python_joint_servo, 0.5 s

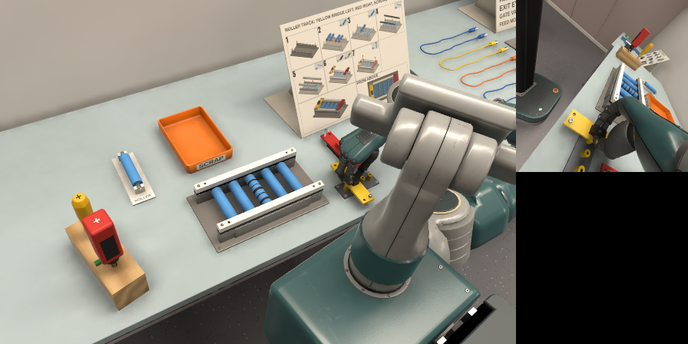R joints 70 99 -86 110 127 -65 -84, 335 -358 48, 0 2 -100, 15 99 2, 13, tips 15 33 124, 23 61 126, 6 61 125, -10 43 56, -22 42 51. Torso joints 680. Base. Camera -61 294 865, 50 -43 -75, -61 -79 6
arm.servo_j([1.216, 1.730, -1.500, 1.923, 2.211, -1.135, -1.468])
arm.gripper.move(0.013)
arm.move_thumb(0.015, 0.033, 0.124)
arm.move_index(0.023, 0.061, 0.126)
arm.move_middle(0.006, 0.061, 0.125)
arm.move_ring(-0.010, 0.043, 0.056)
arm.move_little(-0.022, 0.042, 0.051)
torso.move(0.680)
base.move(0.000, 0.000, 0.000)

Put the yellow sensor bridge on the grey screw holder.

arm.gripper.move(0.018)
arm.move_thumb(0.015, 0.030, 0.124)
arm.move_index(0.024, 0.063, 0.126)
arm.move_middle(0.006, 0.063, 0.125)
